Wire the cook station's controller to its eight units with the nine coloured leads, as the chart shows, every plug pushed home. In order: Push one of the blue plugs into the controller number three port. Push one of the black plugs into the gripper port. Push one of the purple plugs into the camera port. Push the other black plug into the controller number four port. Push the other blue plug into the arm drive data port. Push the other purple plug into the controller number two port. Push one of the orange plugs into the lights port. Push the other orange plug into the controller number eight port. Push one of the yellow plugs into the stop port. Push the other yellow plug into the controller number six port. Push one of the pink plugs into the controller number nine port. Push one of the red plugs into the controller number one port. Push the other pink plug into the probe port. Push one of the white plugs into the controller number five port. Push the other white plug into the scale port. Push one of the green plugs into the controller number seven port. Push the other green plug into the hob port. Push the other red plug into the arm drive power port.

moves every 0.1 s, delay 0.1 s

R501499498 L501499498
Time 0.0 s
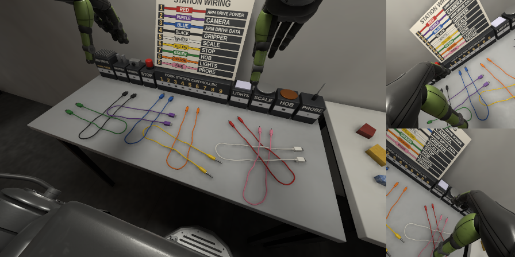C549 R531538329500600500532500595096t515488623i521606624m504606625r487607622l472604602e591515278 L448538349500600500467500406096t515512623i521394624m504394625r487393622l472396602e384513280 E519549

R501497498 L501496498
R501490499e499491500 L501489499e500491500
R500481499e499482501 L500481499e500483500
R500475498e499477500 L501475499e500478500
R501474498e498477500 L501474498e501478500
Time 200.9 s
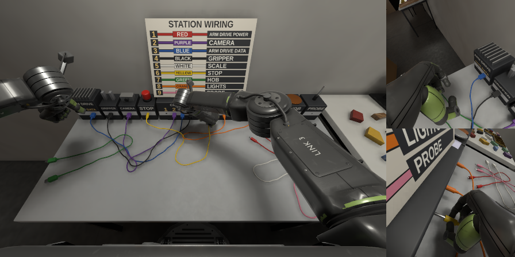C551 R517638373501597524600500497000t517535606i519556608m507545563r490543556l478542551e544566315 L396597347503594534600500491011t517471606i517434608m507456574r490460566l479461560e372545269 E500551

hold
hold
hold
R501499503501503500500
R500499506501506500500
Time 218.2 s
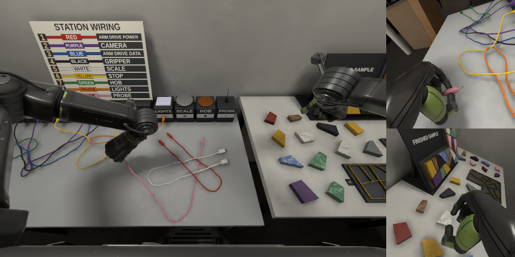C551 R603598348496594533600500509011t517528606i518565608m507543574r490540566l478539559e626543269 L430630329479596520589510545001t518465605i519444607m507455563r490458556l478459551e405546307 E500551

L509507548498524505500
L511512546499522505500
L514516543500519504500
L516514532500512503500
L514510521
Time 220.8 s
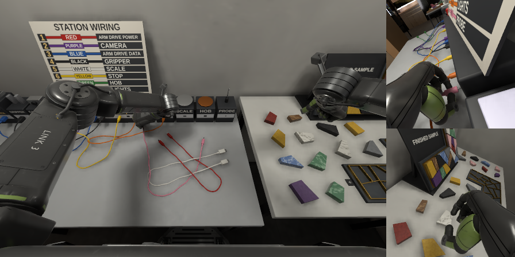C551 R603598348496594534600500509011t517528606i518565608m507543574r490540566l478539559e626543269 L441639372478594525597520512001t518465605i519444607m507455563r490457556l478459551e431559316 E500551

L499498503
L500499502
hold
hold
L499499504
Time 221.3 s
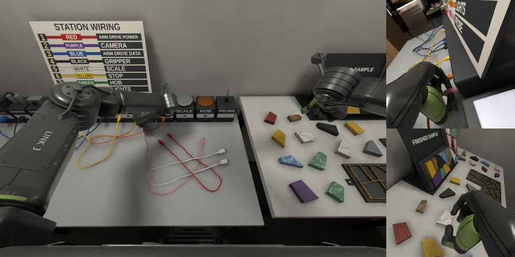C551 R603597348496594534600500509011t517528606i518565608m507543574r490540566l478539559e626543269 L441638373478594525597520512001t517465605i519444607m507455563r490457556l478459551e431560316 E500551

L498498508499501500500
L498498511499499500500
L499499512500497500500
L500498513501497500500
L501498514501498499500
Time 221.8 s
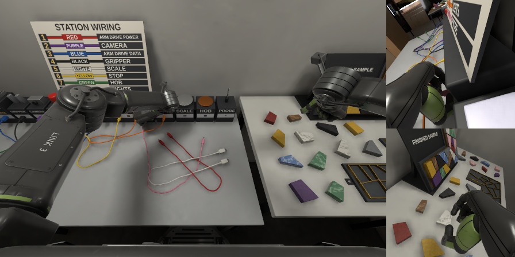C551 R603597349496594534600500509011t517528606i518565608m507543574r490540566l478539559e626543270 L440639377476594523597521514000t515464605i519443607m507455563r490457556l478459551e434562317 E500551

L501498511
L500497507
L500497501501504500500
L499497495500507500500
L500497495500505500500
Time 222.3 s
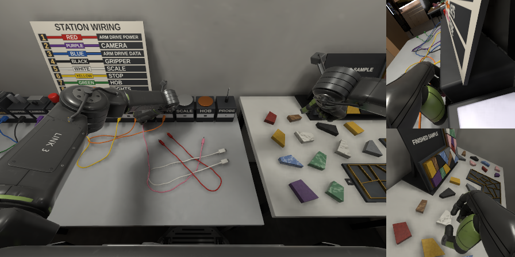C551 R603598349496594534600500509011t517528606i518565608m507543574r490540566l478539559e626543270 L440639377477594524597520512000t515464605i519443607m507455563r490457556l478459551e435563317 E500551

L500497497
hold
hold
hold
hold
L499499499
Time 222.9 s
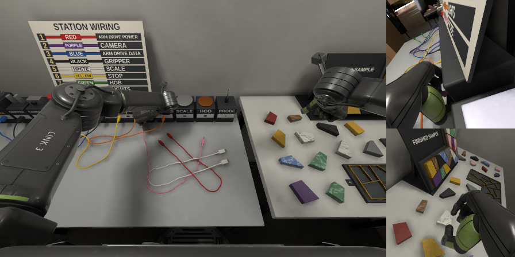C551 R603598348496594534600500509011t517528606i518565608m507543574r490540566l478539559e626543268 L440639376478594525597520509000t516464605i519443608m507455563r490457556l478459551e432561316 E500551

Lt503485491
hold
hold
Lt502487494i502513492
Lt501495497i501506497
Lt500501500i500499500
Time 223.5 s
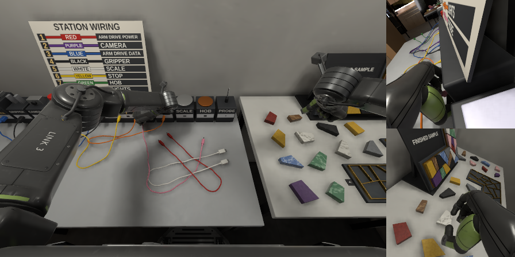C551 R603598348496594534600500509011t517528606i518565608m507543574r490540566l478539559e626543269 L440639376478594525597520509000t516464605i519443608m507455563r490457556l478459551e432561316 E500551

Lt500503501i499497500
Lt500505501i499496500
L499499498t501507501i499492500m500501504r500502503l500500502
Lt501505500i499494500m500501506r500503504l500501503
Lt501502500m500500506r500502507l501502506
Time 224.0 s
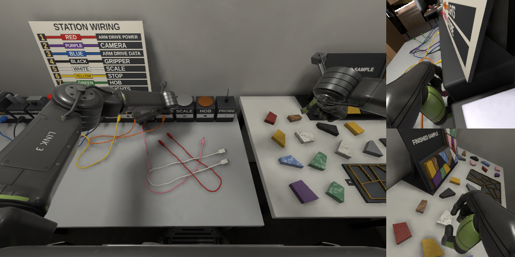C551 R603598348496594534600500509011t517528606i518565608m507543574r490540566l478539559e626543269 L440639376478594525597520509009t516470607i518438608m507455564r490457557l478459551e432561316 E500551

L499498499i499499500m499500506
L500490495t501499500m499500505r500500504l500500503
L503479490500498499500m500501504r500500502l500500502
L511477482501492497500m500500502r500500502
L521483474501485495500
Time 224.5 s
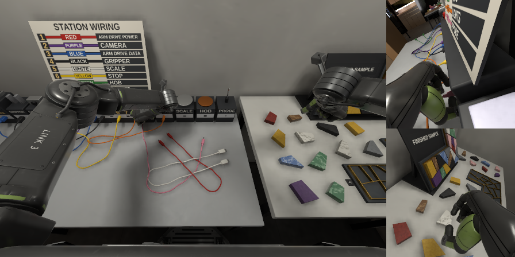C551 R603598348496594533600500509011t517528606i518565608m507543574r490540566l478539559e626543269 L441635374478594524597520511012t517472606i517434608m506456573r490460564l478460558e430558316 E500551

L527491470502480494500m500500501r500500501l501500501
L529497470503479493500
L529504470503478493500
L528509471503478494500
L527517471503480495500
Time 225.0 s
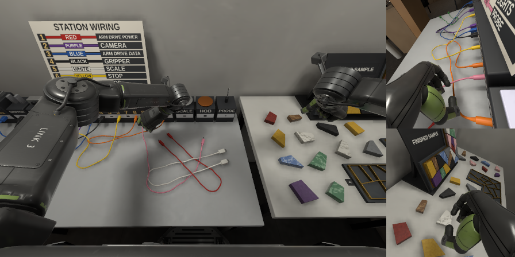C551 R603598348496594534600500509011t517528606i518565608m507543574r490540566l478539559e625543269 L453630361481595523591509540011t517472606i517434608m506457574r490460566l479461559e433558316 E500551

L526522472503482496500
L521521477502485497500
L515516484501490499500
L507510491500495500500
hold
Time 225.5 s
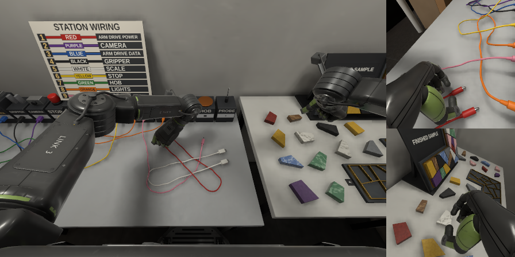C551 R603598348496594534600500509011t517528606i518565608m507543574r490540566l478539559e625543269 L467641347480596522573500568011t517472606i517434608m506457574r490460566l479461559e439567316 E500551

hold
hold
hold
L501500503
L503501507
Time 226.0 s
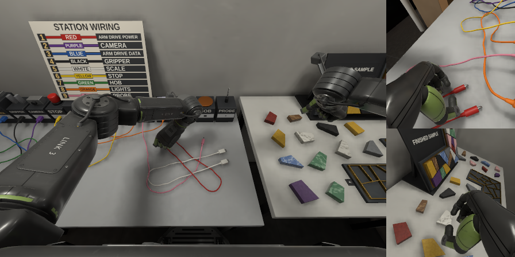C551 R603598348496594534600500509011t517528606i518565608m507543574r490540566l478539559e625543269 L468642346479596521572500569011t517472606i517434608m506457574r490460566l479461559e440568315 E500551

L504502510
L504502512
L504502512
L504502512501500499500
L504502512
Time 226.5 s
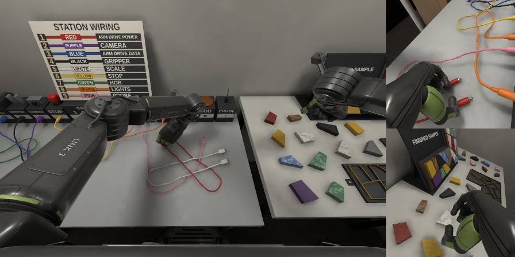C551 R603598348496594534600500509011t517528606i518565608m507543574r490540566l478539559e625543269 L470643352479596521572501570011t517472606i517434608m506457574r490460566l479461559e447569315 E500551

L504503512e521511496
L503506509e520514495
L502509505500499500500e518513493
L501507502e513510495
L500504500e509507496
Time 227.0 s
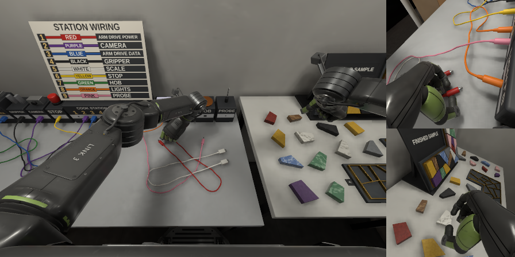C551 R603598348496594534600500509011t517528606i518565608m507543574r490540566l478539559e625543269 L472646358480596521572500570011t517472606i517434608m506457574r490460566l479461559e456574313 E500551

L501502502
L503501504
L505500505
L505498504
L502494501
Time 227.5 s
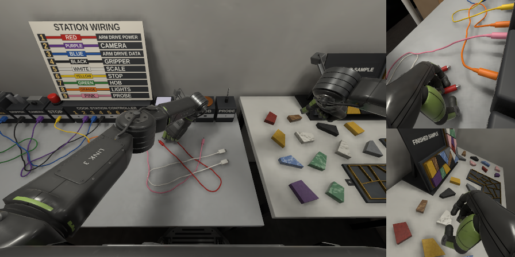C551 R603598348496594534600500509011t517528606i518565608m507543574r490540566l478539559e625543269 L475648360480596520571500570011t517472606i517434608m506457574r490460566l479461559e464576310 E500551

L498489497
L495485496
L493485493
L490490483
L487495472500500500500e459491508
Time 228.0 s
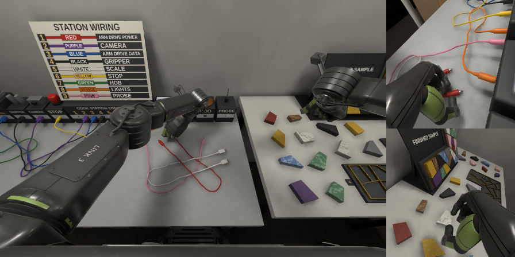C551 R603598348496594534600500509011t517528606i518565608m507543574r490540566l478539559e625543269 L474643360480596521571500570011t517472606i517434608m506457574r490460566l479461559e458573313 E500551

L484497467e461485507
L484497467e467487504
L490498479
L496499492
hold
